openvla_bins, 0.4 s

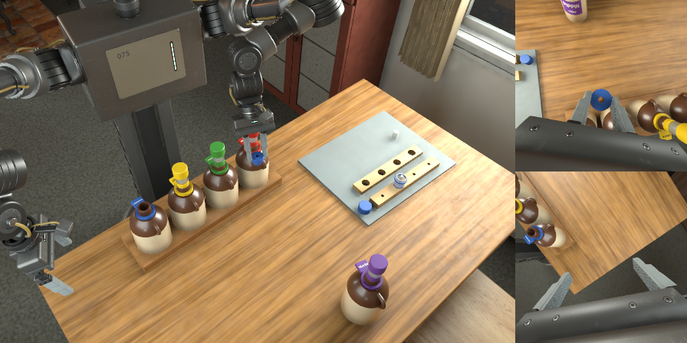R -406 197 943, 24 57 78, 28 73 -62, 110. L -2 -49 1269, 12 89 44, -96 23 -19, 34. Base. Camera 1234, 0 -65 -76

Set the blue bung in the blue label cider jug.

128 128 128 128 128 128 255 45 146 97 129 171 180 69 128 128 128
